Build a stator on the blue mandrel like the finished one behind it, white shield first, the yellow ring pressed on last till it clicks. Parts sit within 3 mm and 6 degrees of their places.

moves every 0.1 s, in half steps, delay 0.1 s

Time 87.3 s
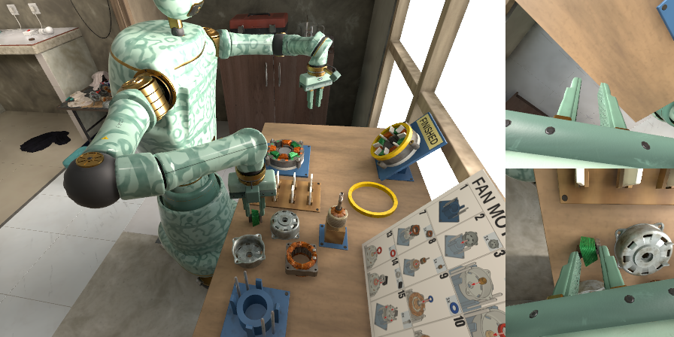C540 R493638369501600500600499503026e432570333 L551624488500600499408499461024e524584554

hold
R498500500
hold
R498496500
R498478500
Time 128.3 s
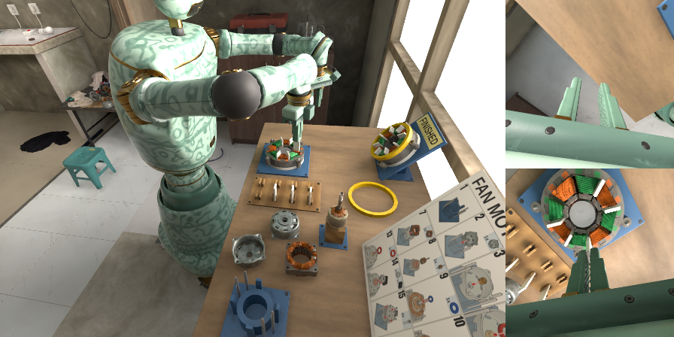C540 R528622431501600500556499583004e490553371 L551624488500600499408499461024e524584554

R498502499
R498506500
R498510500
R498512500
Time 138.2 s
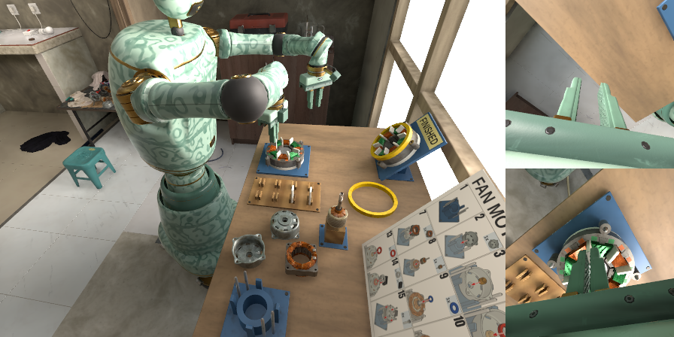C540 R510630443500600501556499583004e493557375 L551624488500600499408499461024e524584554

R498510500
R498512500
R498510500
R500506500
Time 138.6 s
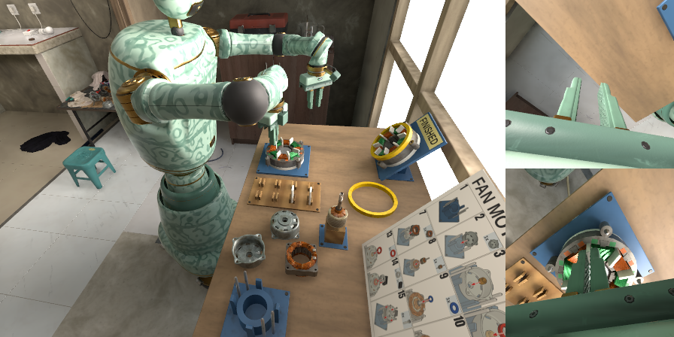C540 R510633443500600501556500583004e494559375 L551624488500600499408499461024e524584554

hold
hold
R498500499500500500510
hold
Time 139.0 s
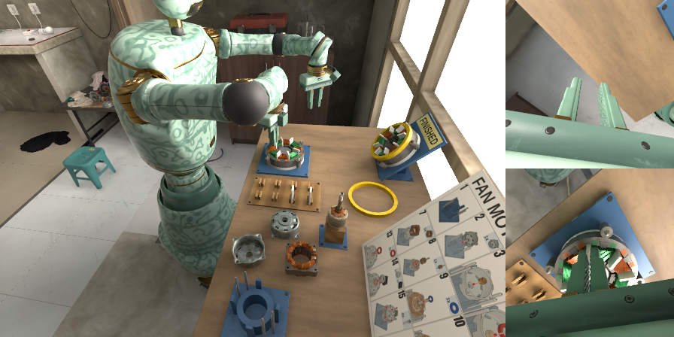C540 R510634443500600501556499583004e494559375 L551624488500600499408499461024e524584554

hold
R500500500
R500498500
R500484500
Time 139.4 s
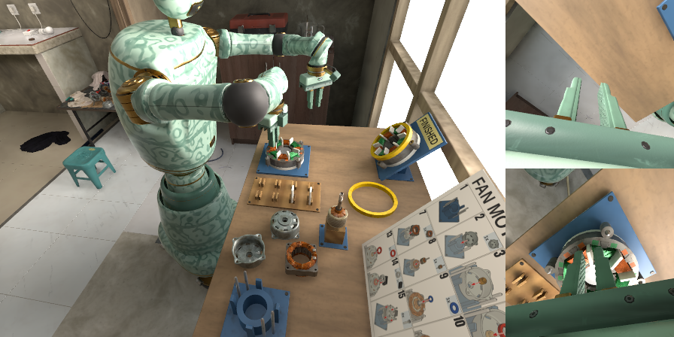C540 R510634443500600501556499583014e494560375 L551624488500600499408499461024e524584554

R501468496500504500500
R504466468500522500500
R510474434500540500503
R517484405500556500500
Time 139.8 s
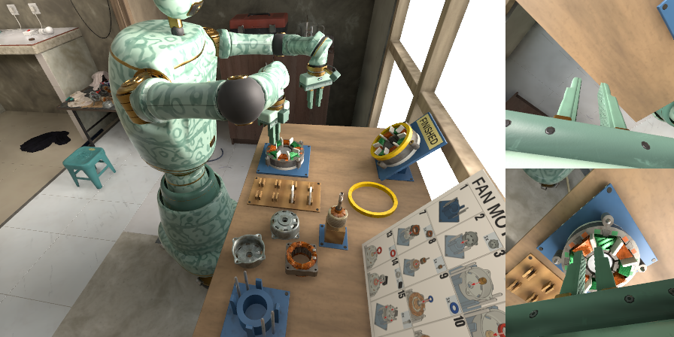C540 R511628438500600501564500577014e492557372 L551624488500600499408499461024e524584554

R520494390500566500500
R521498386498572500500
R521500386498572499500
R520500384498570499500
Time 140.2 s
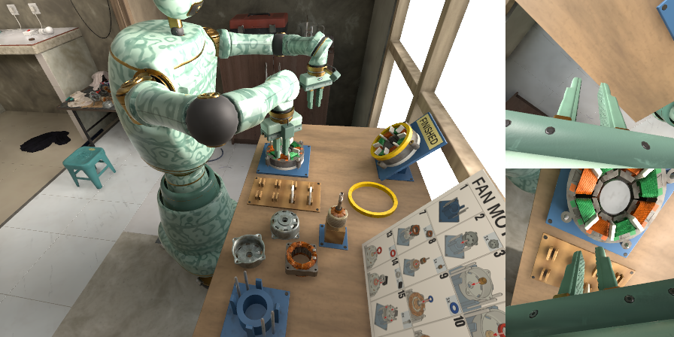C540 R515627415500600501592500538017e480557356 L551624488500600499408499461024e524584554

R519500386500568500500
R518504399500562500500
R517512418498550500500
R511518446498532500500
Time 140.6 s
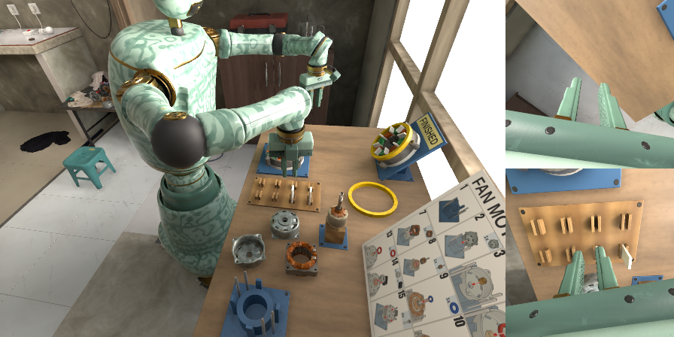C540 R519628393500600501600500492017e467560346 L551624488500600499408499461024e523584554

R503520472498518500500
R501514489
hold
hold
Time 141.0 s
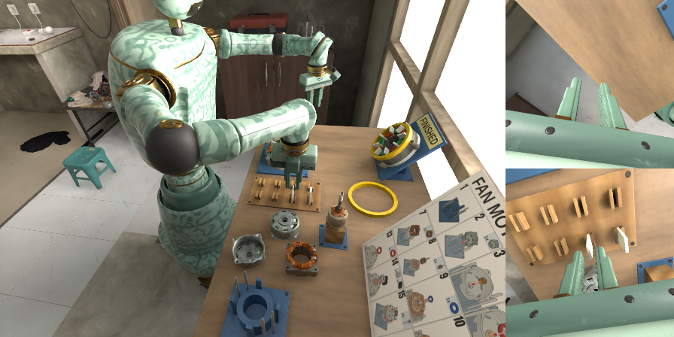C540 R520632387500600500598500480017e464563344 L551624488500600499408499461024e524584554

hold
R498498500
hold
R498498500
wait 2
R499506502
R499512502
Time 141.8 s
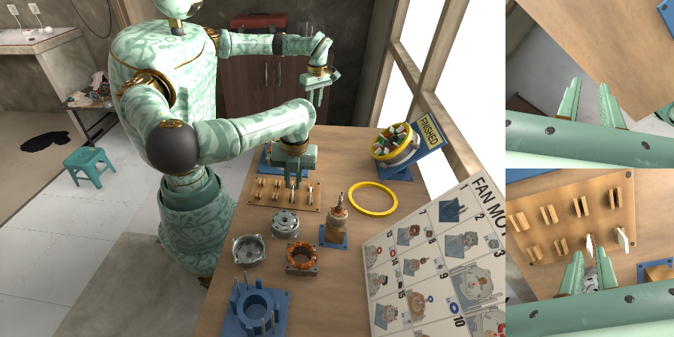C540 R520632387500600500598500480017e464562344 L551624488500600499408499461024e524584554

R498516500
R500514500
hold
R498502500500500498483
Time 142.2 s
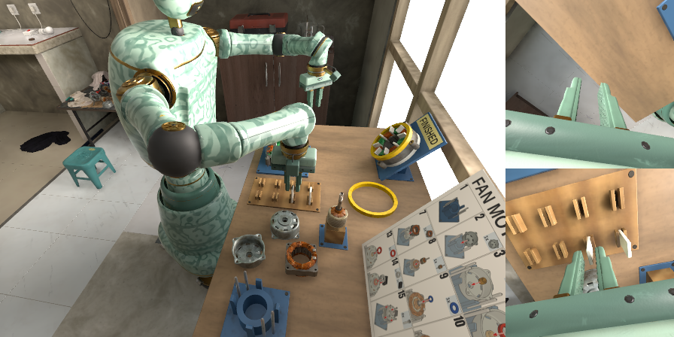C540 R520635387500600500598500480017e465564344 L551624488500600499408499461024e524584554

hold
hold
R500498500
R500494500
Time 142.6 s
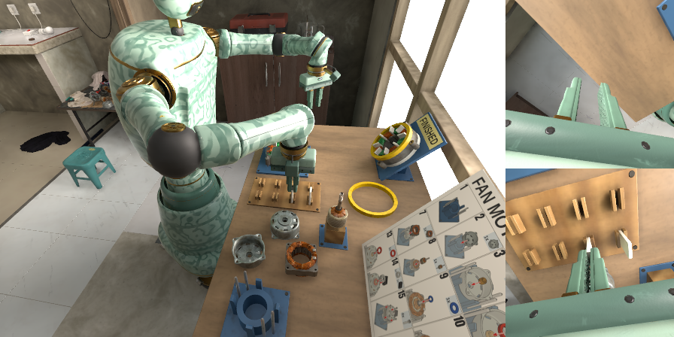C540 R520635387501600500598499480004e464564344 L551624488500600499408499461024e524584554

R500476500
R499454502502502500500
R499434511500508500500
R502428526500516502500
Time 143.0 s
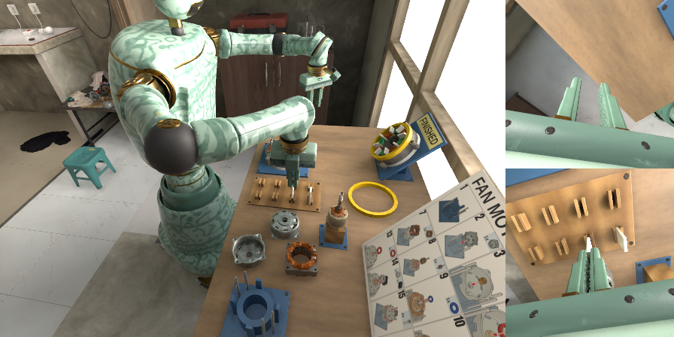C540 R520628387501600501598499479004e464562344 L551624488500600499408499461024e524584554

R510446564500538502500
R516470597500562500500
R520490614500574500500
R521498618502578500500
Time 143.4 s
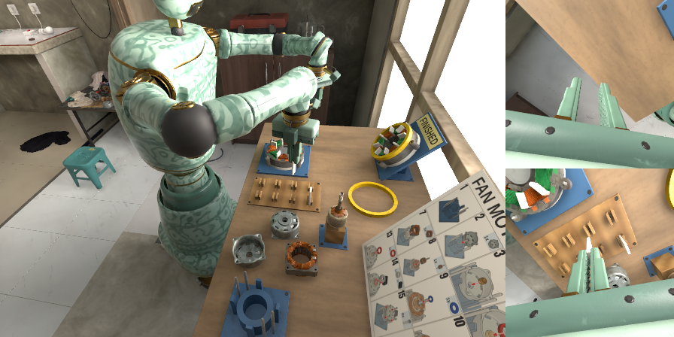C540 R523619402501600500586499448004e471557349 L551624488500600499408499461024e523584554

R520500621502580500500e576506574
R519500619500578500500
R516502607500570500500
R514506589501560498500
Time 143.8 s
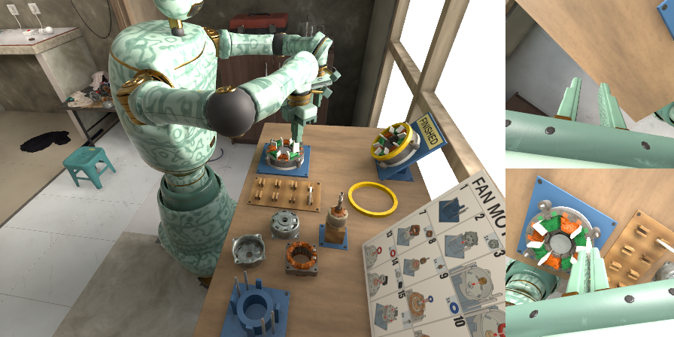C540 R528619427500600500544500410004e487559365 L551624488500600499408499461024e524584554

R509514562501542498500
R505520536502524500500
R503514514
hold
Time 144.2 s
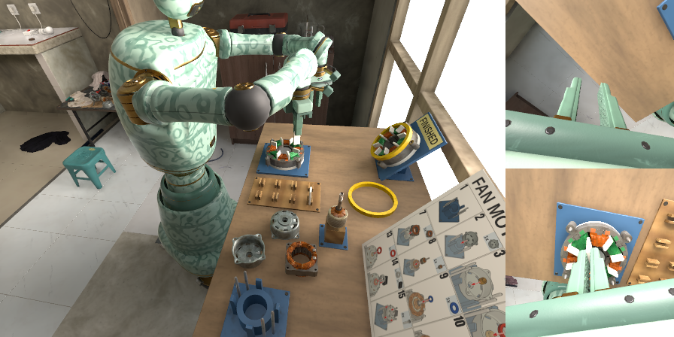C540 R529622439500600501519501402004e495562375 L551624488500600499408499461024e524584554

R500498498500500498500
hold
R498500500
hold
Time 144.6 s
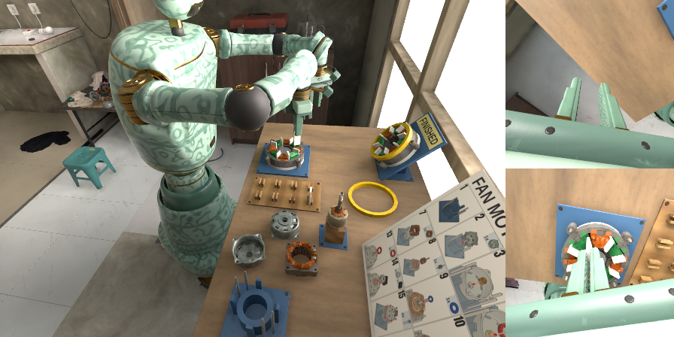C540 R530622439501600501519500402004e495563375 L551624488500600499408499461024e524584554

R500500500498500500500
hold
R502500500
R500502498
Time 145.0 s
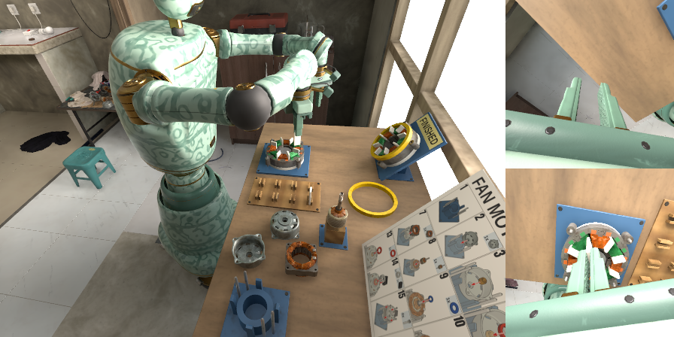C540 R530622439500600500519500402004e495562376 L551624488500600499408499461024e524584554

R500506498
R498510500
R498510500
R498510500
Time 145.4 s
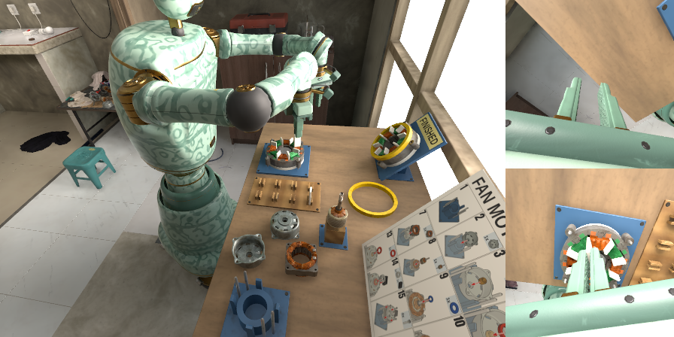C540 R530624439500600500519500402004e495563376 L551624488500600499408499461024e524584554

R500510500
R500512500
R498512500
R498510500
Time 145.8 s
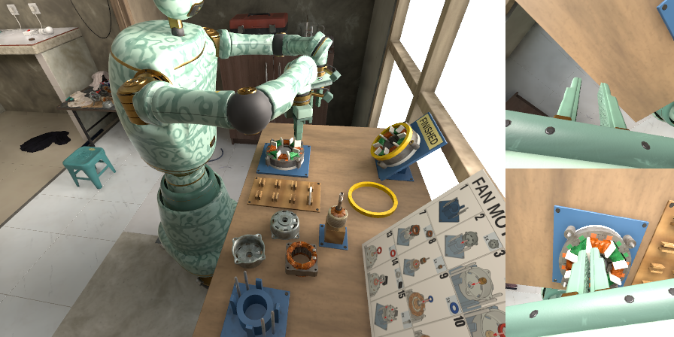C540 R530627439500600500519500402004e495565376 L551624488500600499408499461024e524584554

R498510500
R500510500
R500510500
R500510500
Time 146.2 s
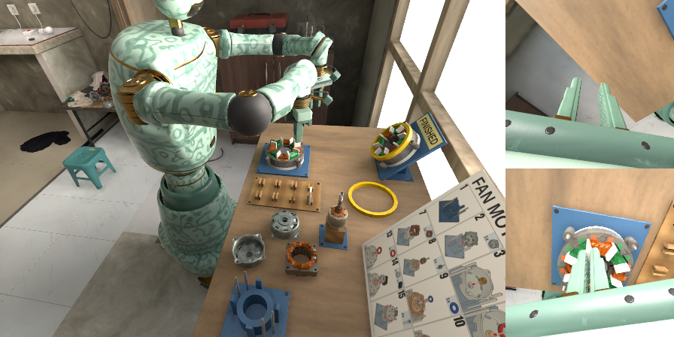C540 R530629439500600500519500402004e495566376 L551624488500600499408499461024e524584554

R498510500
R498510500
R498510500
R498512500
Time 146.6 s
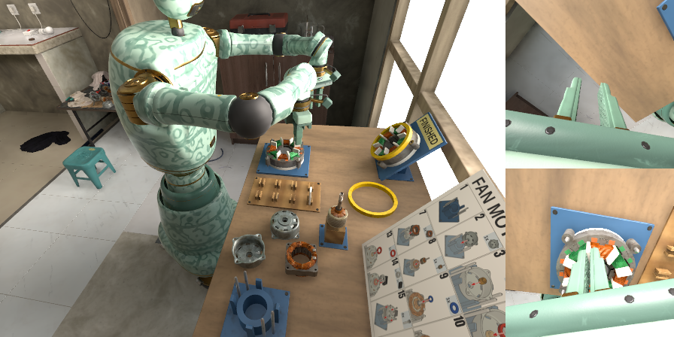C540 R530631439500600500519500402004e496568376 L551624488500600499408499461024e524584554

R500512498
R500510498
hold
hold
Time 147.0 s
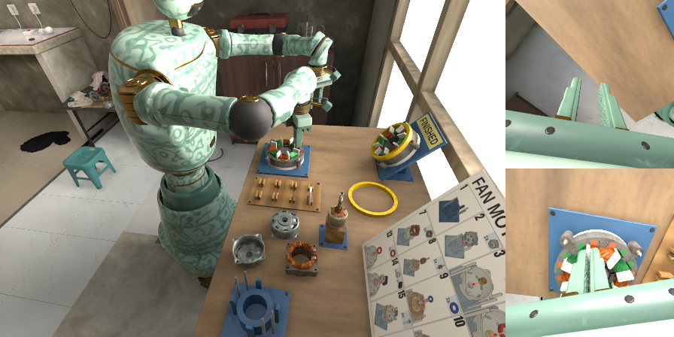C540 R530634438500600500519500402004e496569376 L551624488500600499408499461024e524584554

R498500500500500500510
hold
hold
hold
R500494500
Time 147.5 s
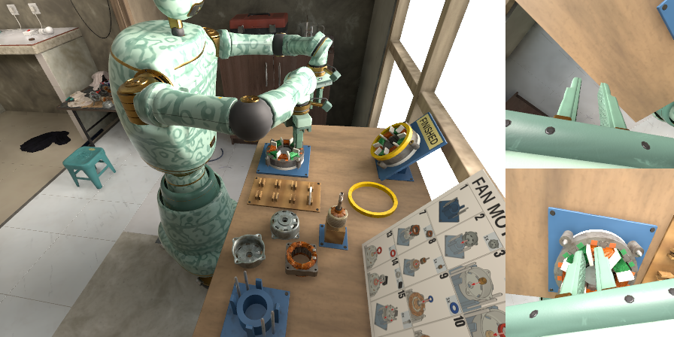C540 R530634438500600500519500402014e496569376 L551624488500600499408499461024e524584554

R500480500
R500466490500494498500
R500466459500474500500
R502474425500454500503
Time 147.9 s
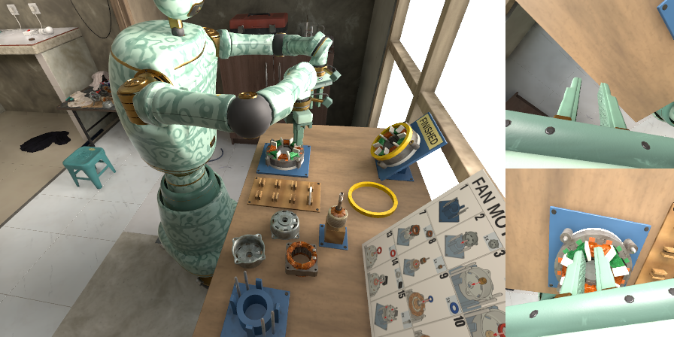C540 R530629437501600500522499403014e495567375 L551624488500600499408499461024e524584554

R504488402500440500500
R504496392500432502500
R505498387499428502500
R505498387500428500500
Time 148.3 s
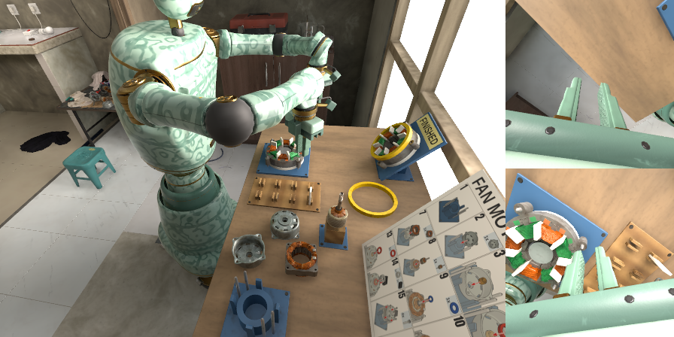C540 R531627416500600500563500422017e486562363 L551624488500600499408499461024e524584554

R505498389500430500500
R504500394500432500500
R504506408500440500500
R502514427498452500500
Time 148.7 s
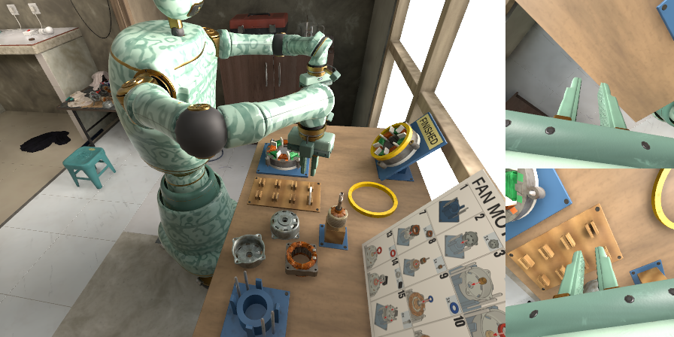C540 R532627393500600501592500461017e475560352 L551624488500600499408499461024e524584554

R501520454498470500500
R501518479500486500500
R500510492
hold
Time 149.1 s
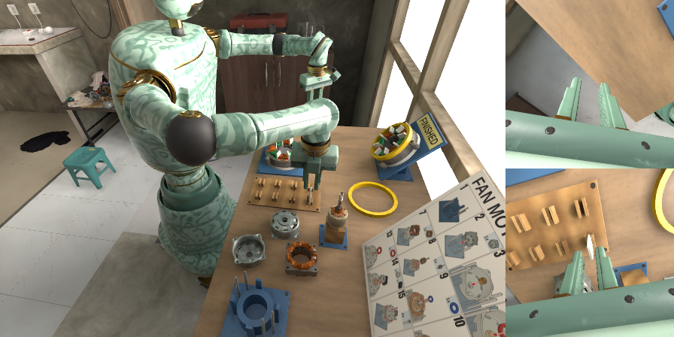C540 R532631384500600501598500480017e471561349 L551624488500600499408499461024e524584554

R498500500
hold
hold
R499506502
R500514502
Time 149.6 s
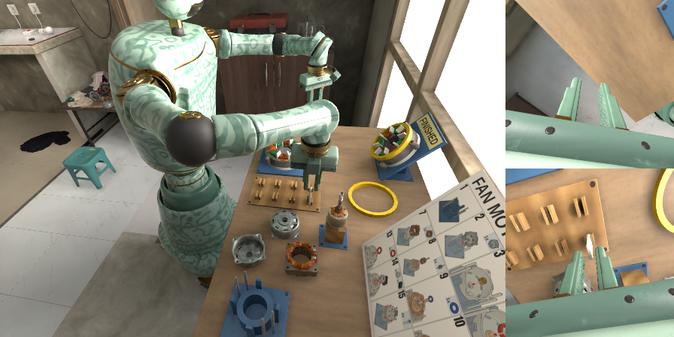C540 R532632384500600501598500480017e471562348 L551624488500600499408499461024e524584554

R500516502
R500514500
hold
R498502500500500498483
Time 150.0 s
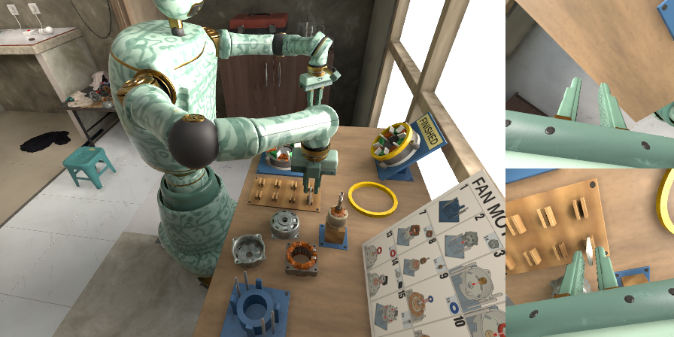C540 R533635384500600501598500480017e472563349 L551624488500600499408499461024e524584554

hold
hold
hold
R498494500
R498476500
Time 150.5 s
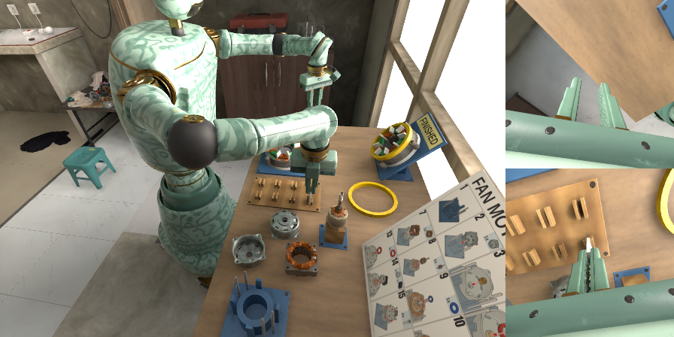C540 R532635385501600500598499480004e472564348 L551624488500600499408499461024e524584554

R499454502
R494434510498506500500
R485428524499518502500
R469444559500540502500
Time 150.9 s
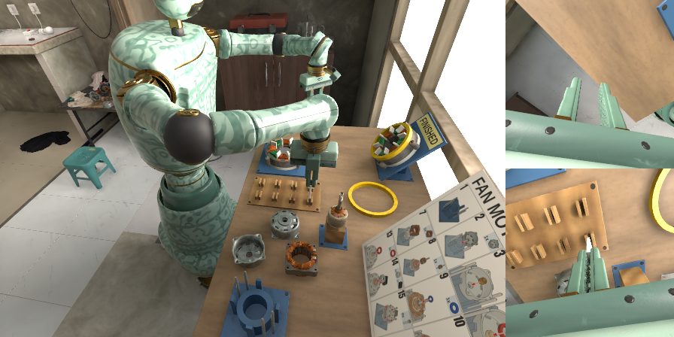C540 R532627385501600500598499478004e471560349 L551624488500600499408499461024e524584554

R455470594500562500500
R445490611500574500500
R442498615502578500500
R443500617502578500500
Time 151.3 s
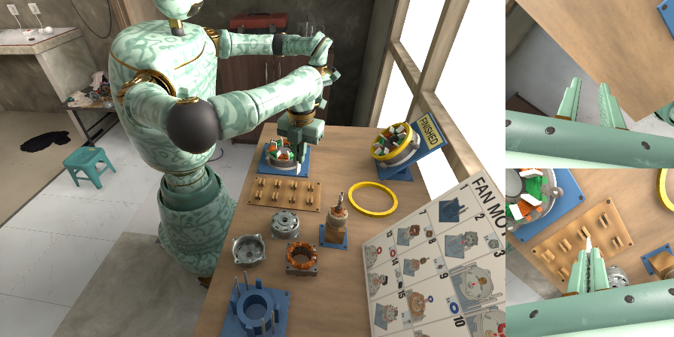C540 R524619402501600500582499442004e473557351 L551624488500600499408499461024e524584554

R444500615502576501500
R448504604502570501500
R454508590502560500500
R470516561500542500500
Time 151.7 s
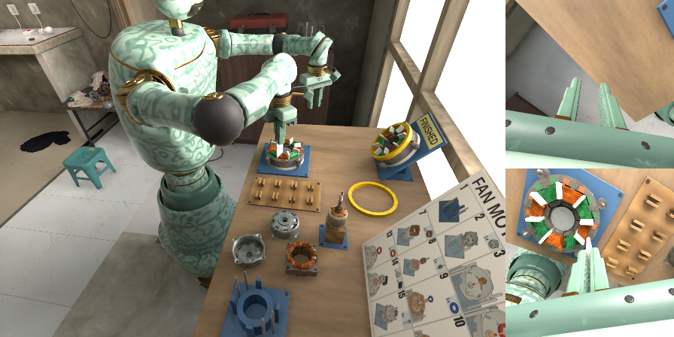C540 R513619426501600500539500408004e483559360 L551624488500600499408499461024e524584554

R482520535500524502500
R493514514
R497504503502502500500
hold
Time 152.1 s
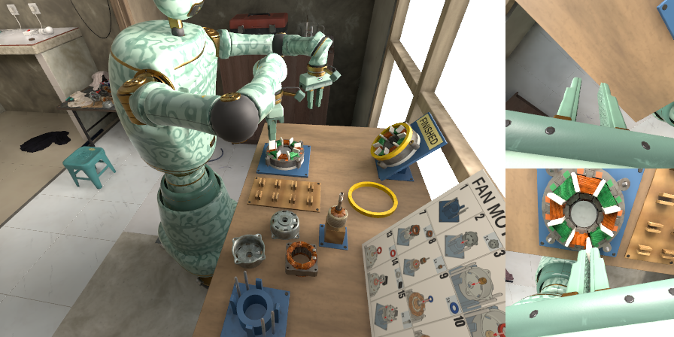C540 R509622435500600500519500402004e489563366 L551624488500600499408499461024e524584554

hold
hold
hold
R500500500
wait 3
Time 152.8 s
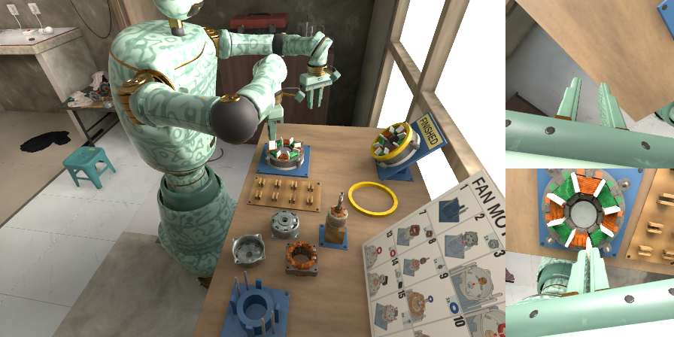C540 R509622435501600501519501402004e488563365 L551624488500600499408499461024e524584554

hold
R500500502498502500500
hold
R500502500
R500504500
R500508500
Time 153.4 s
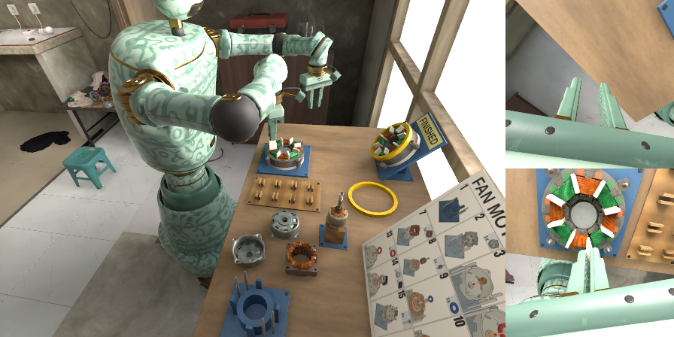C540 R509623435500600500518500402004e489563366 L551624488500600499408499461024e524584554

R498510500
R498512500
R498512500
R498510500
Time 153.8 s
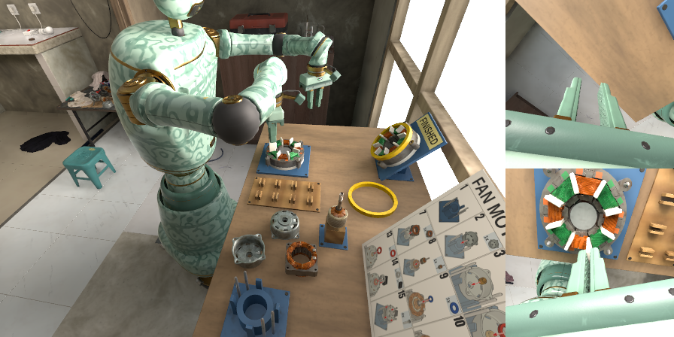C540 R509625435500600500518500402004e489564366 L551624488500600499408499461024e524584554

R498510500
R500510500
R500510500
R500510500
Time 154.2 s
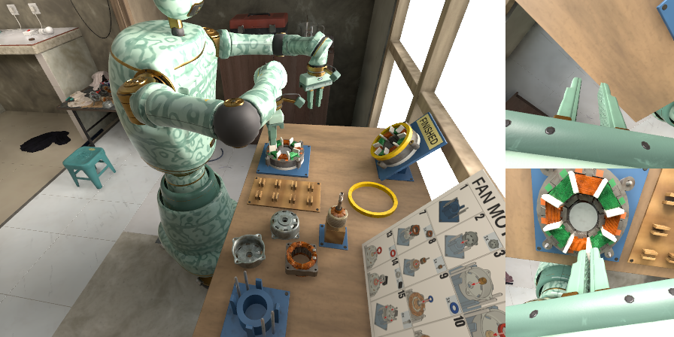C540 R509627435500600500518500402004e489566366 L551624488500600499408499461024e524584554

R498512500
R498512500
R498510500
R500510500
